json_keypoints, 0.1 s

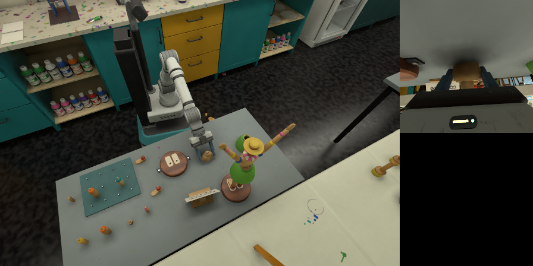R 174 -715 741, 17 -70 -69, 98 22 2, 64. Base. Camera 7 -1187 1662, 15 55 -82, 97 -24 1
{"arm": {"points": [153.4, -630.9, 823.4, 132.6, -724.5, 739.8, 214.8, -706.3, 741.4]}, "base": [0.0, 0.0, 0.000]}

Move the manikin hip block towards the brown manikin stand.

{"arm": {"points": [153.4, -630.7, 821.8, 137.4, -723.2, 738.3, 209.8, -707.3, 739.7]}}
